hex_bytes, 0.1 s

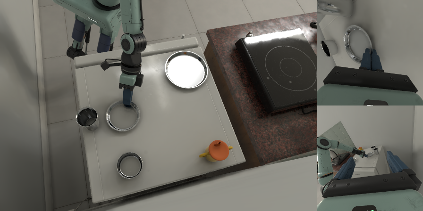R -519 448 691, 58 7 -81, -81 20 -56, 94. L -68 747 322, -12 84 -53, 18 54 82, 7. Camera 768, 6 92 38, 100 -7 0

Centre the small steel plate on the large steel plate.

8008008008008008000007FC7D57BA8057F97F2FFE
